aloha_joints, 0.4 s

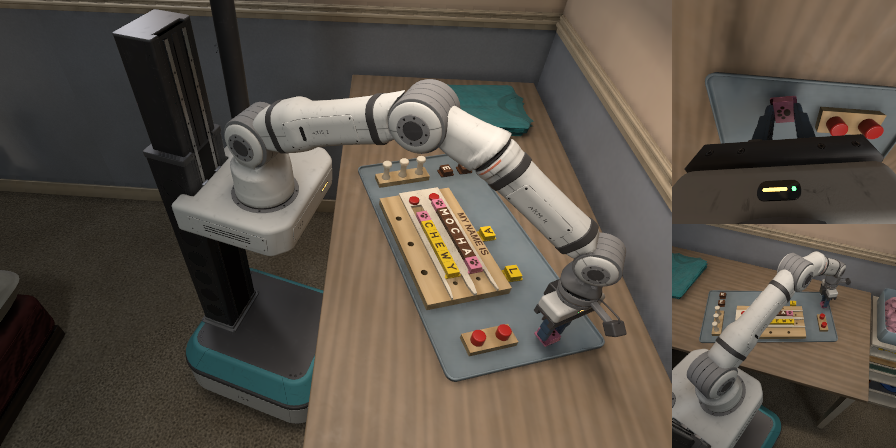R joints 9 61 61 0 58 37, 753 -114 45, 0 0 -100, -72 -69 0, 27. Torso joints 479. Base. Camera 512 -708 826, -25 66 -71, 93 36 1
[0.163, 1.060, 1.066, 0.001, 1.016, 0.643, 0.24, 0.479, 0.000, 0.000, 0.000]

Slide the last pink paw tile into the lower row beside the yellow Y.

[0.170, 0.779, 1.532, 0.001, 0.826, 0.730, 0.15, 0.479, 0.000, 0.000, 0.000]
